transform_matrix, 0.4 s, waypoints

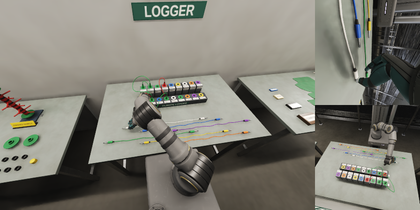R 403 282 889, 1 71 -71, -100 2 0, 14, tips 13 21 105, 13 58 105, 6 36 62. Base. Camera 16 147 1545, 63 -10 -77, -16 -99 0
matrix: -0.013 -1.000 0.010 0.403 -0.708 0.016 0.706 0.282 -0.706 0.003 -0.709 0.889; gripper: 0.014; thumb: 0.013 0.021 0.105; index: 0.013 0.058 0.105; middle: 0.006 0.036 0.062
base: 0.000 0.000 0.000

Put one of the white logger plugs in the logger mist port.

matrix: -0.029 -0.999 0.026 0.404 -0.708 0.039 0.705 0.287 -0.705 0.003 -0.709 0.859; thumb: 0.013 0.021 0.104; index: 0.013 0.057 0.105; middle: 0.005 0.036 0.061
